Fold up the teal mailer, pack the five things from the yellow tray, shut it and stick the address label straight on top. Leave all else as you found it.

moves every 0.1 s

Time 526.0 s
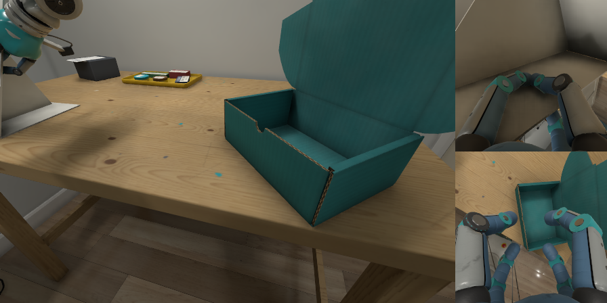C533 R504467303507585552593514466046t500470623i529500624m500530623r471500623e572426279 L379517352418556488553582523003t500507622i506500623m500490622r490500622e402448302 E509533

L466498499
L466498500r513500492
L469498500
L474498499e484507493
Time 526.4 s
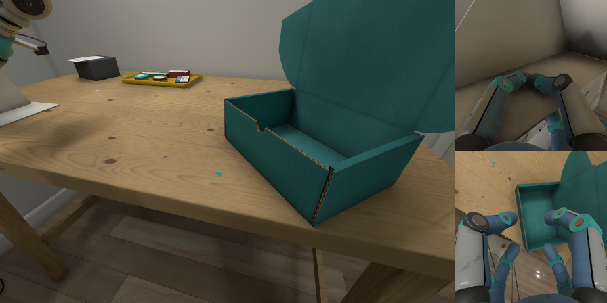C533 R504467303507585553593514466046t500470623i529500624m500530623r471500623e572425279 L365517352418556488553582523003t500507622i506500623m500490622r490500622e394449298 E509533

L485498499
L494499499
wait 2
Lt500492495i487500492m500509495r510500495
L500498499t500497499i495500498m500503499r503500499
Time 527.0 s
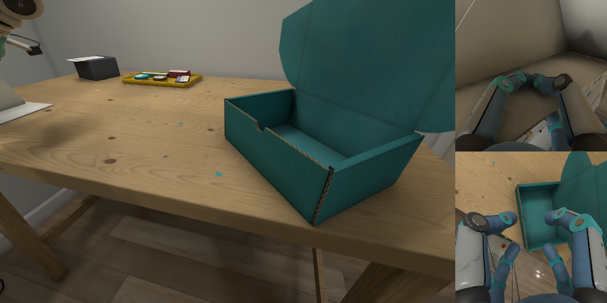C533 R504467303507585553593514466046t500470623i529500624m500530623r471500623e572425279 L363517352418556488553582523005t500507623i507500624m500489622r489500623e391451297 E509533

Lt500501500i501500500m500499500r499500500
Lt500502500i502500500m500498500r498500500
Lt500503499i503500499m500497499r497500499
Lt500504499i504500499m500496499r496500499
Lt500514500i516500499m500486501r487500500
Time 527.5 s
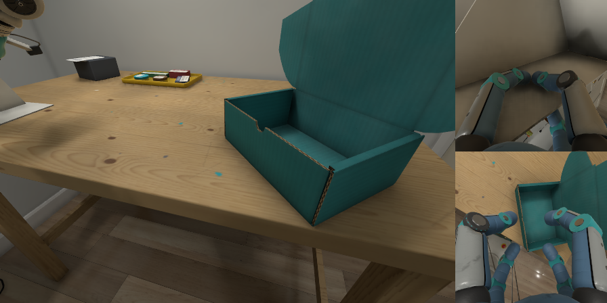C533 R504467303507585553593514466046t500470623i529500624m500530623r471500623e572425279 L363517352418557488553581523012t500512622i511500623m500486621r486500622e391451297 E509533

Lt500520501i522500500m500479502r480500501
Lt500523501i524500500m500477501r478500501
Lt500515500m500486500r486500500
hold
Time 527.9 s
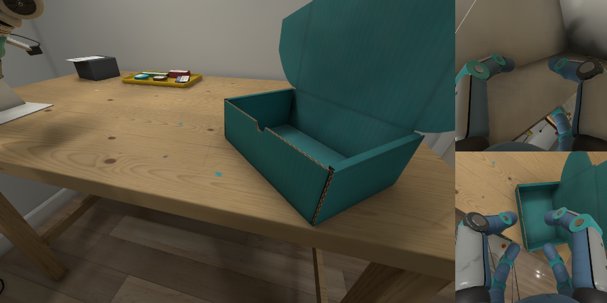C533 R504467303507585553593514466046t500470623i529500624m500530623r471500623e572425279 L363517352418556488553582523058t500535623i534500623m500464623r465500623e391451297 E509533

Lr497500500
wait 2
L501498499
L510493499
L519488499500499500500
